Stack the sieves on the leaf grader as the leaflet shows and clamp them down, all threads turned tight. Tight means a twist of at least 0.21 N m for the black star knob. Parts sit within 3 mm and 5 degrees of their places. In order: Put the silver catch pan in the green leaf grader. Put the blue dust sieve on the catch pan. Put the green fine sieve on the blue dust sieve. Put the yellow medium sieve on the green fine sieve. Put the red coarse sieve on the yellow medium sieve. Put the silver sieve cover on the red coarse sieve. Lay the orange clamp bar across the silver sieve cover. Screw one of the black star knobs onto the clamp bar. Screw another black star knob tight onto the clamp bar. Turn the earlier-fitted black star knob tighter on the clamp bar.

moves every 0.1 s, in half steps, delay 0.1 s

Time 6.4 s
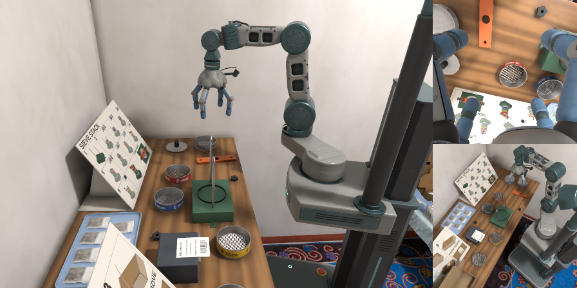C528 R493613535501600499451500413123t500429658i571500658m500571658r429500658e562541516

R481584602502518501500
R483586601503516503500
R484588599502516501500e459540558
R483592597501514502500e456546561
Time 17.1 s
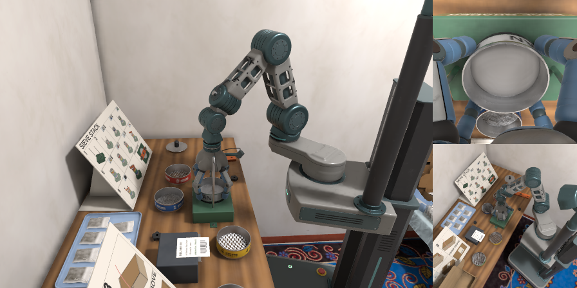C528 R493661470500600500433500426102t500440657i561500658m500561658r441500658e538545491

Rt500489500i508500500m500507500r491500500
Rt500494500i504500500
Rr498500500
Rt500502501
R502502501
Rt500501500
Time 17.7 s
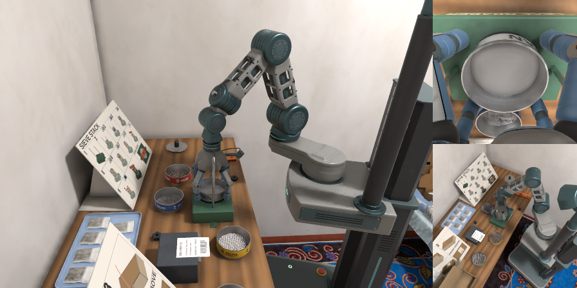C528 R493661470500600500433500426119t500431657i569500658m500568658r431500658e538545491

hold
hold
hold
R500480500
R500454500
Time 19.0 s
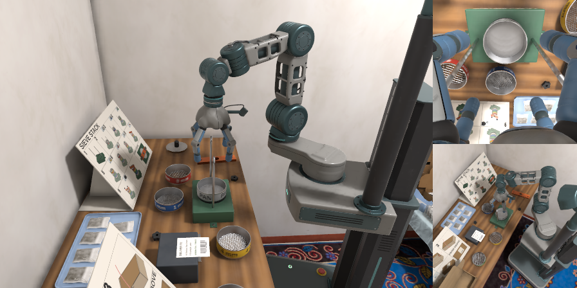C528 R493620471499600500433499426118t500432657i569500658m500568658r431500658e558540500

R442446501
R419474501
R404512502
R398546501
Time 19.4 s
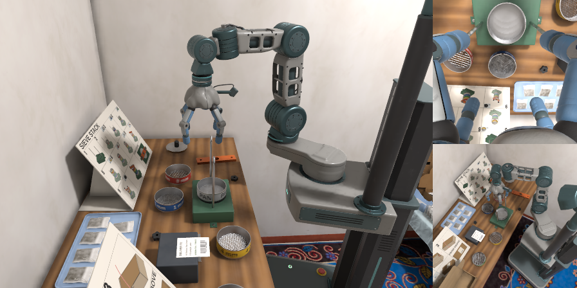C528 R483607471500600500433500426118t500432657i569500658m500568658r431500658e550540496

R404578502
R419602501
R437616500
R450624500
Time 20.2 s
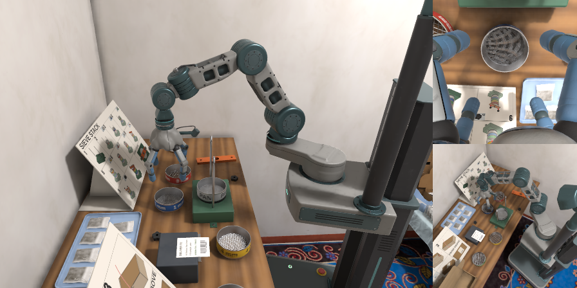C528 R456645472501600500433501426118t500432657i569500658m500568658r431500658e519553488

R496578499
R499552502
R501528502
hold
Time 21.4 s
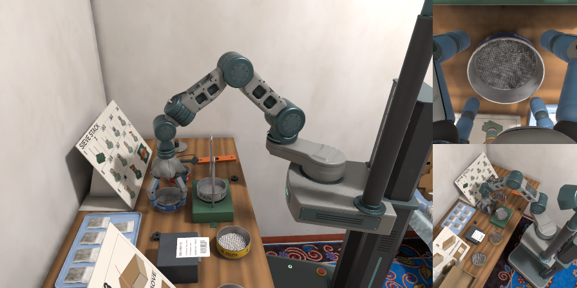C528 R455670472500600500433500426118t500432657i569500658m500568658r431500658e510561486

R500518500t500512500i488500500m500489500r511500500
R500510500t500512500i488500500m500489500r511500500
Rt500505500i495500500m500490500r510500500
Rt500499500i501500500m500501500r505500500
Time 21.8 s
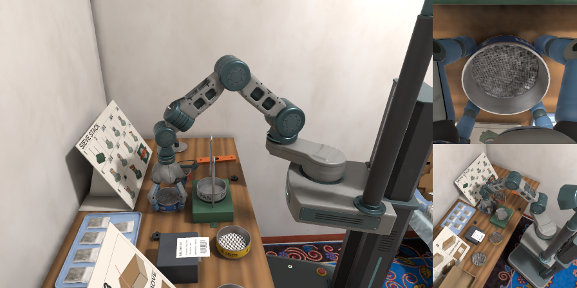C528 R455674472500600500433500426100t500441657i560500658m500561658r440500658e508563485

Rt500511499i484500498m500485498r515500498
Rt500522496i467500493m500468494r531500494
Rt500531492i454500486m500454487r544500487
R500490500t500530493i455500487
R500468500t500528494i457500488m500456488r542500488
R502436501t500526494i459500489m500459489r539500489
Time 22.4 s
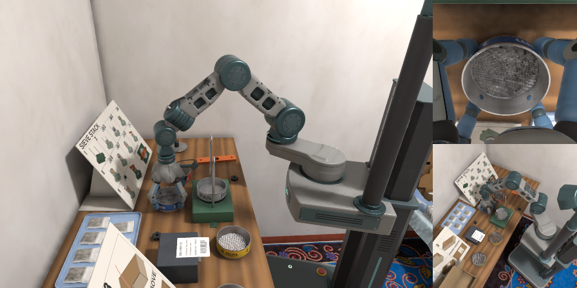C528 R455673472500600500433500426096t500444657i558500657m500559657r443500657e508563485

R504404501t500525495i461500490m500461490r538500490
R508382500i462500491m500462491r537500491
R515374500t500524495i463500491r536500491
R521374500
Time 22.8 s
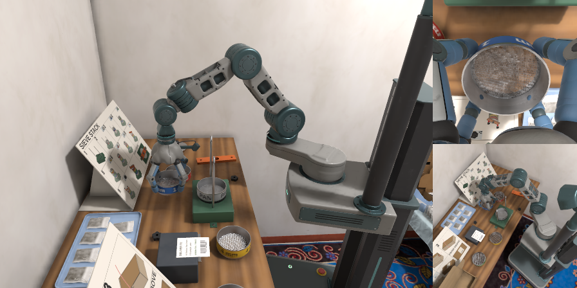C528 R456652472500600500433500426096t500444657i558500657m500559657r443500657e516555487

R529374500
R541376498
R553380496m501463492r535500492e568470519
R568388496
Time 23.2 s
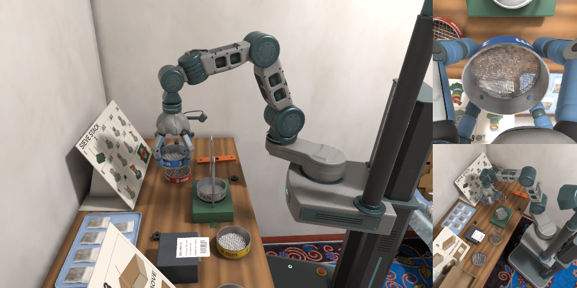C528 R463626472499600500433500426096t500444657i558500657m500559657r443500657e530546490

R581398499
R591422496
R597452496
R589490496
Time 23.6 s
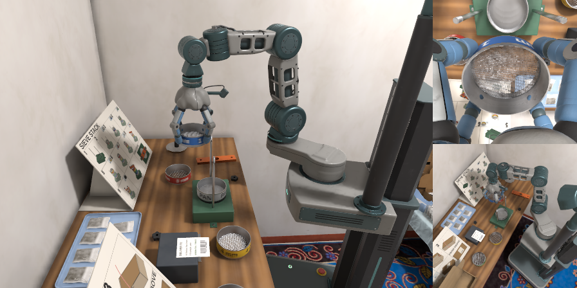C528 R480606471499600500433499426096t500444657i558500657m500559657r443500657e546541495

R570524498
R545562497
R522594497
R508616500t500523496m501463492
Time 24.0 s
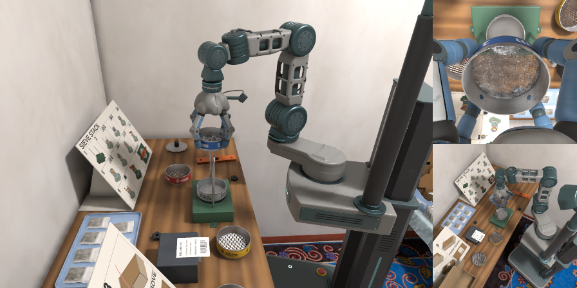C528 R493614471500600500433500426096t500444657i558500657m500559657r443500657e558540500

R502626499m501463492
R500624500m501463492
R500612500m501463491
R500590500m501463491
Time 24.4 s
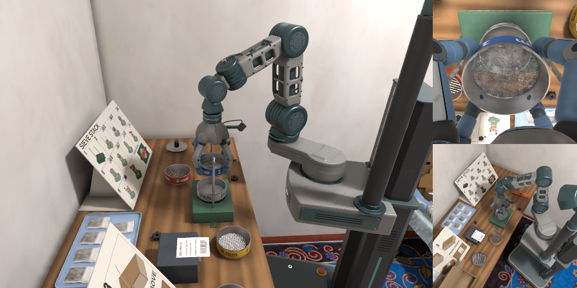C528 R493639471501600500433501426096t500444657i558500657m500559657r443500657e552540497

R500562500m501463491
R498536501m502463491
R500516500m502463491
Rm502463491
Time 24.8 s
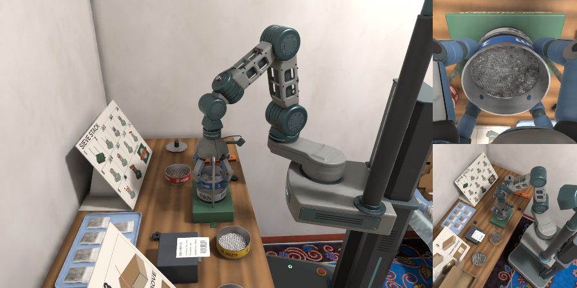C528 R493650471501600500433500426096t500444657i558500657m500559657r443500657e545541494

Rm502463491
Rm502463491
Rm502463491
R501504502m502463491
R501506504m502463491
R501510502m502463491
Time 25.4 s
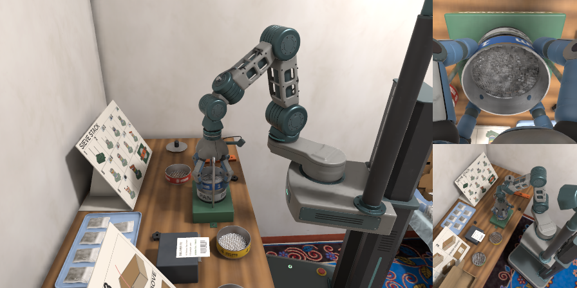C528 R493650471500600500433500426096t500444657i558500657m500559657r443500657e545542494

R500512500m502463491
R500514500m502463491
R500514500m502463491
R501514502m502463491
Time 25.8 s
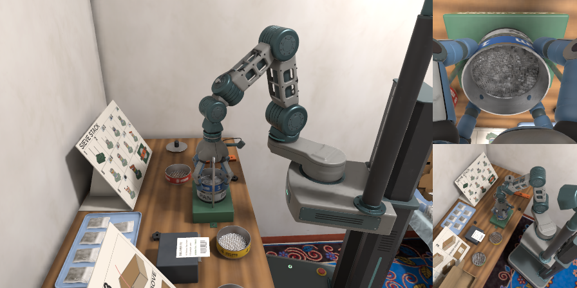C528 R493652471500600500433500426096t500444657i558500657m500559657r443500657e544542493

R500512500m502463491
R500508500i463501491m502463491
R500502500i463501491m502463491
Ri463501491m502463491r535501491
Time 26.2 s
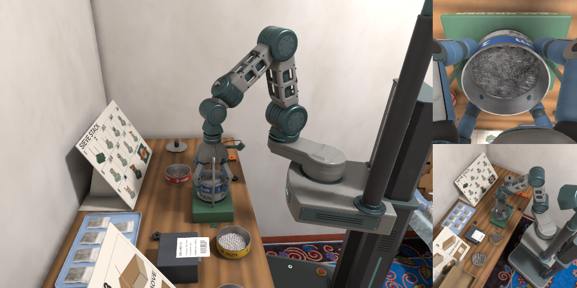C528 R493654471500600500433500426096t500444657i558500657m500559657r443500657e543542493

Ri463501491m502463491r535501491
Ri463501491m502463491r535501491
Ri463501491m503463491r535501491
Ri463501491m503463491r535501491
Rt500519497i470501494m502470494r529501494
Rt500507499i488500499m501488499r511500499
R500500500t500499500i501500500m500501500r499500500
Rt500497500i503500500m500503500r497500500
Rt500496500i504500500m500504500r496500500
Rt500489500i510500500m500510500r490500500
Ri508500500m500508500
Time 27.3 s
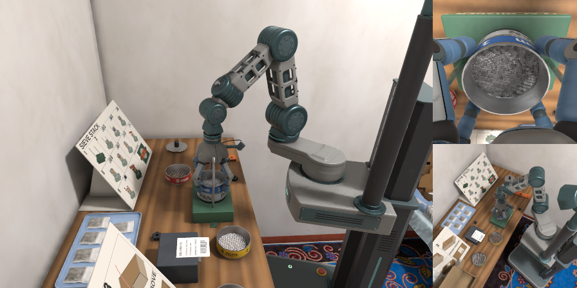C528 R493654471500600500433500426103t500440657i561500657m500562657r439500657e543542493

Rt500494501i505500500m500504500r494500500
hold
R500486500t500501500
R500462500t500501500
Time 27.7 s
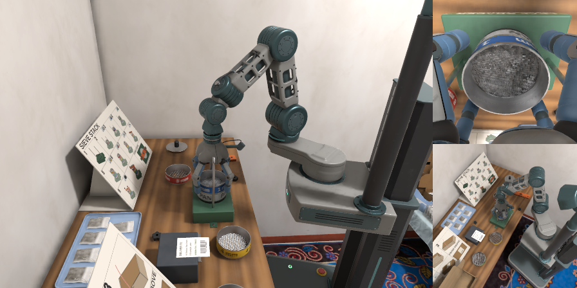C528 R493654471500600500433500426119t500431658i569500657m500569658r431500658e543542493

R500428500
R500396500
R500376500
R500370500
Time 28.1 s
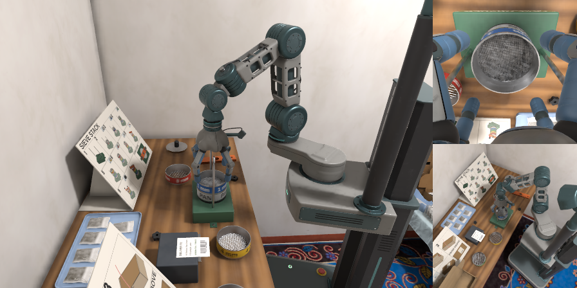C528 R493639471500600500433500426118t500432657i569500657m500569657r431500658e551540497

R501376496
R502388485
R504412459500504500500
R506440429500506500500
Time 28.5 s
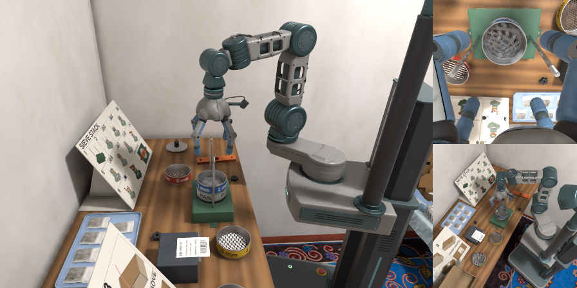C528 R494613470499600500433499426118t500432658i569500657m500569657r431500658e559540499

R509472399501506498500
R513498377501508498500
R514520366499510498500
R515534368500512500500
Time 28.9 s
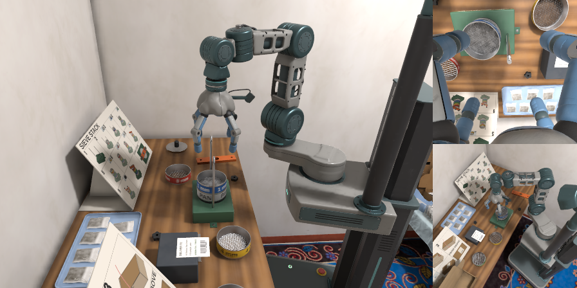C528 R495605451500600500429500429118t500432658i569500657m500569657r431500658e554539493

R514546373500514500500
R514554373498514501500
R512560375498516501500
R514564379498516501500
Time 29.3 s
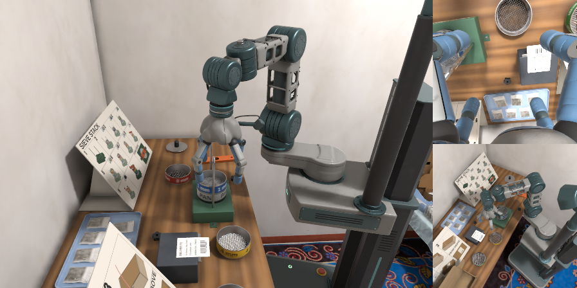C528 R498613424500600501422501437118t500432658i569500657m500569657r431500658e545540477

R512570381498516501500
R512576386496516501500
R513580390496514501500e470530409
R511584392498512501500
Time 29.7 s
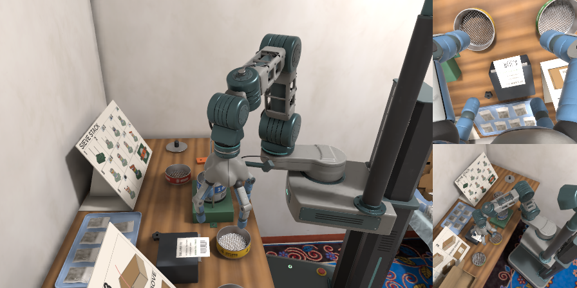C528 R501627399500600501415501447118t500432658i569500657m500569657r431500658e537543457

R511590397498510501500
R510596401498510501500
R509598418496508501500
R504594438496506501500
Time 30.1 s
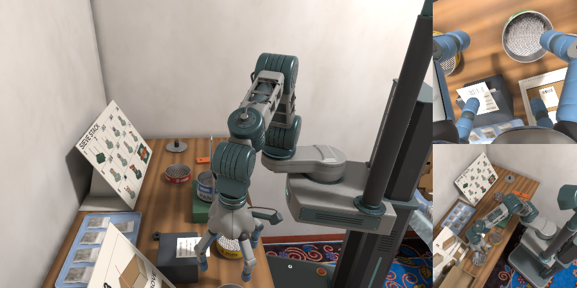C528 R503645377501600501411501454118t500432658i569500657m500569657r431500658e532552436

R501578462
R501558481498502501500
R498534494
hold
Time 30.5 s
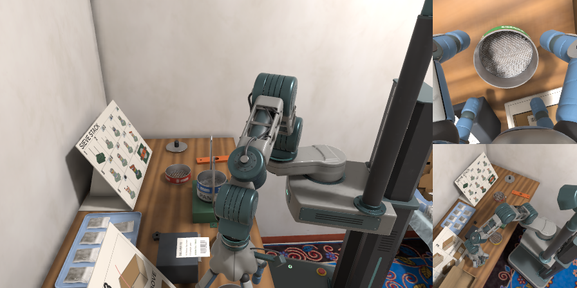C528 R504661368500600501410501457118t500432658i569500657m500569657r431500658e530560424

hold
hold
R502516499
R504530499
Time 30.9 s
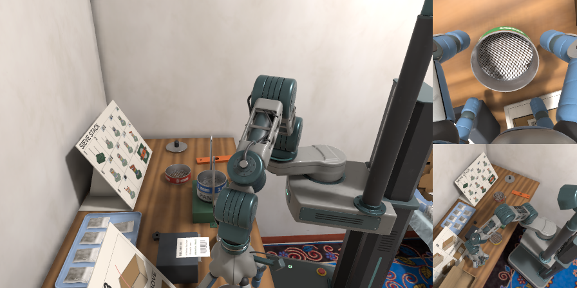C528 R504663368500600500410500457118t500432658i569500657m500569657r431500658e529561423

R504544501
R502548501
R500542500
R498530501t500506500i494500500m500494500r506500500
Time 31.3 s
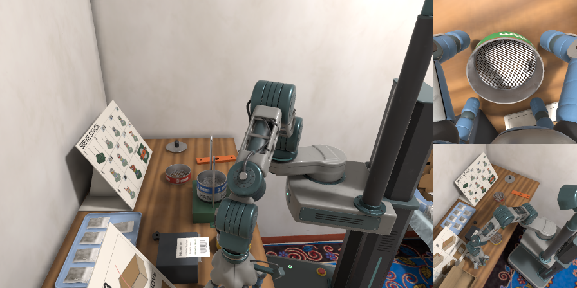C528 R505670368500600500410500457118t500432658i569500657m500569657r431500658e529564421

R500518500t500512500i488500500m500488500r512500500
R500508500t500512500i488500500m500488500r512500500
R500504500t500503500i495500500m500495500r504500500
Rt500511499i483500498m500482498r517500498
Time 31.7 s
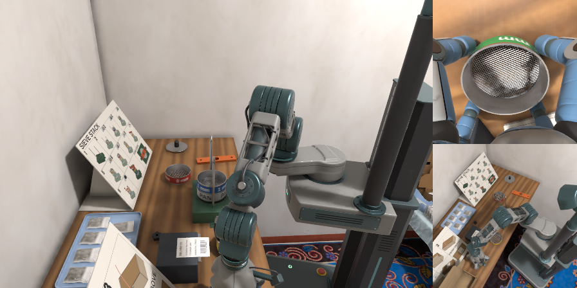C528 R505674367500600500410500457100t500441658i560500657m500561658r440500658e528566419

Rt500522496i466500493m500466493r534500493
Rt500529493i456500488m500456488r544500488
hold
R500490500t500527494i458500488r542500488
R500470500t500526495i459500489m500458489r541500489
R498442509t500525495i460500490m500459490r540500490
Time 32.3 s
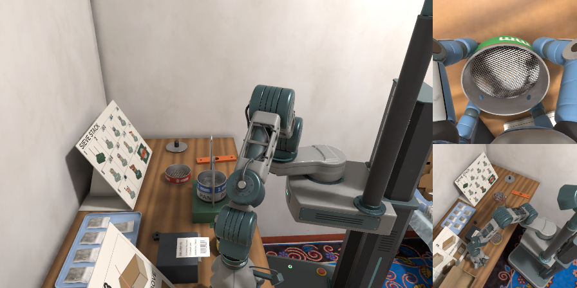C528 R505673367500600500410500457096t500443657i558500657m500559657r442500657e528566419

R497414526500498500500
R495398545500494500500t500524495i461500490m500461490r538500490
R492396565500492500500
R491402580500492500500
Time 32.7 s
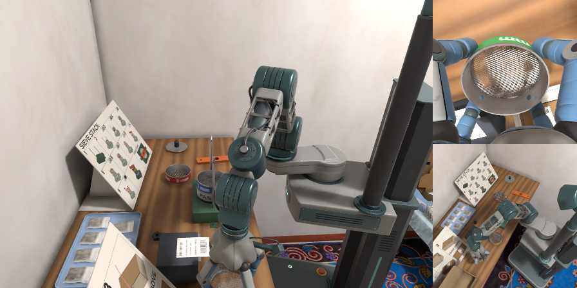C528 R504655374500600500411500454097t500443657i558500657m500559657r442500657e531557429

R490408591502492499500
R491412595502490499500i462500490
R490418597502488499500
R489422602502486499500
